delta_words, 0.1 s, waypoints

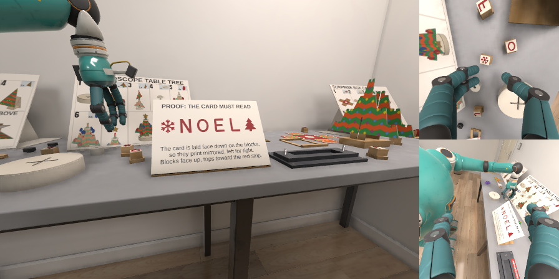R 207 -219 158, -92 40 4, -9 -31 95, 126, tips 0 -75 146, 12 74 147, -12 74 147. L -249 31 365, 6 98 17, 24 15 -96, 39, tips 0 31 146, 12 -25 147, -12 -25 147. Base. Camera 129, 0 21 98, 100 0 0

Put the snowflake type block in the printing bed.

R right 0 L right 9 down 23 away 20 tipnear 6 cw 4 tipleft 3 close 1t500497500i500498500m500498500
